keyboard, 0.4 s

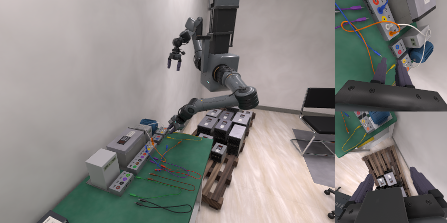R 42 334 1510, -16 98 -8, -74 -7 67, 94. L 2 653 1018, -51 80 31, -33 -52 79, 25. Base. Camera 817, -1 45 90, 100 2 0

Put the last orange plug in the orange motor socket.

L> d55 f45 w54 k1 q15 l30
